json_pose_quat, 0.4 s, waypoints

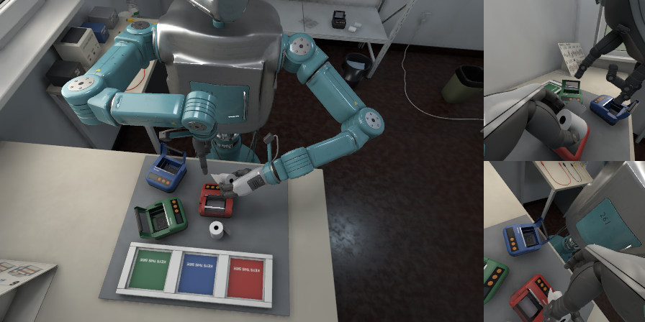R 410 -11 202, 39 10 -92, -91 -13 -40, 54, tips 15 -1 125, 15 94 125, 6 43 74. L 443 59 145, -39 -55 -74, -80 60 -2, 35, tips 15 -19 124, 21 -71 126, 4 -69 125. Base. Camera 789 96 830, -52 0 -85, -7 100 4
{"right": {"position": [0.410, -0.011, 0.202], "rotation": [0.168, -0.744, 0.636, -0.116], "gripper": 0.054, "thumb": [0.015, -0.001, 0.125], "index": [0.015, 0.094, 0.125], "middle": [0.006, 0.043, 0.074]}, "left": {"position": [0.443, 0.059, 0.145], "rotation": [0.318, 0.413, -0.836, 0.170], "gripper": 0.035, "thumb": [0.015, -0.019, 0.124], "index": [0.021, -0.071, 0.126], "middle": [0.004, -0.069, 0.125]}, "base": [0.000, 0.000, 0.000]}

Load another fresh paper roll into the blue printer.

{"right": {"position": [0.396, -0.017, 0.214], "rotation": [0.199, -0.887, 0.395, -0.136], "thumb": [0.015, 0.000, 0.125], "middle": [0.006, 0.044, 0.074]}, "left": {"position": [0.433, 0.019, 0.157], "rotation": [0.429, 0.330, -0.808, 0.232], "gripper": 0.021, "thumb": [0.017, -0.034, 0.122], "index": [0.020, -0.060, 0.124], "middle": [0.005, -0.064, 0.124]}}
